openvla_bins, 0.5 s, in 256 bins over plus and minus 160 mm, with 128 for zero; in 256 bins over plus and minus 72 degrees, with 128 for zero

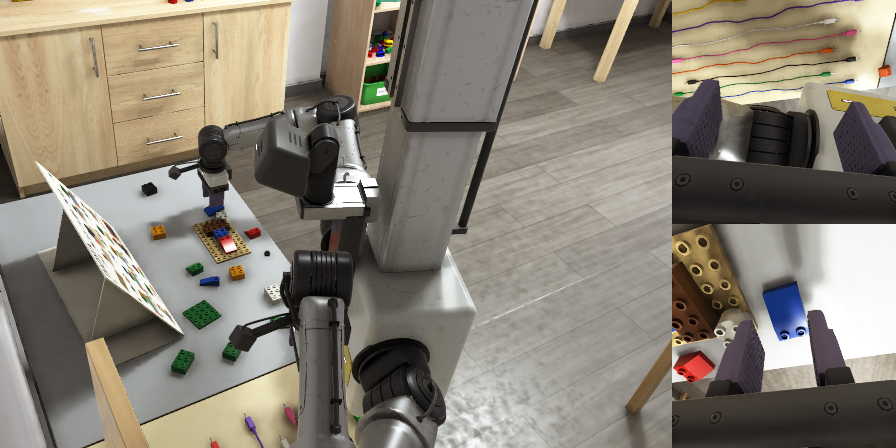R -334 -73 1783, -11 76 64, -48 -61 63, 39. L -39 202 930, -12 76 63, -20 -64 74, 94. Base. Camera 1182, 11 -76 -64

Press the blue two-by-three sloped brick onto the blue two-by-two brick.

127 130 133 129 120 122 104 128 128 128 128 128 128 255 128 128 128
